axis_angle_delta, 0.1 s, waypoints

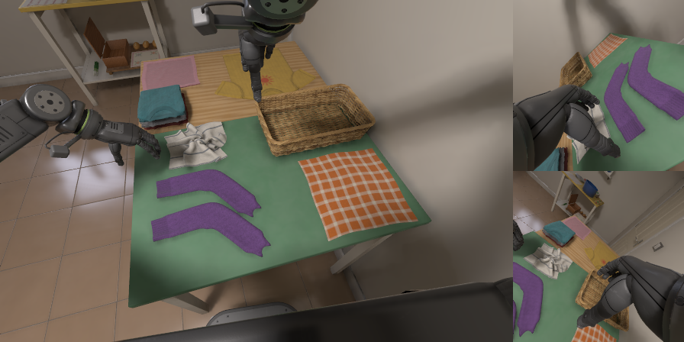R 478 -52 1179, 0 0 -100, 100 5 0, 75, tips 13 -5 105, 18 82 106, 3 84 105, -10 84 102, -24 84 88. L 523 235 952, 0 -1 -100, -15 99 -1, 76, tips 13 5 105, 18 -83 106, 3 -84 105, -10 -84 102, -24 -84 88. Base. Head -8 55. Camera 124 -8 1412, 57 -8 -82, -14 -99 0

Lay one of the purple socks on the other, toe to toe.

right position: -0.9 0.4 -6.3; rotation: 0.06 0.00 1.00 7.6; gripper: 5.6; thumb: 0.0 1.1 0.0; index: 0.0 -1.1 0.0; middle: 0.0 -1.2 0.0; ring: 0.0 -1.2 0.0; little: 0.1 -0.6 0.3
left position: 0.0 -0.3 -2.1; gripper: 5.6; thumb: 0.0 -1.2 0.0; index: 0.0 1.1 0.0; middle: 0.0 1.2 0.0; ring: 0.0 1.2 0.0; little: 0.0 0.6 0.3
base: 0.0 0.0 0.0
head: 0.5 -0.2
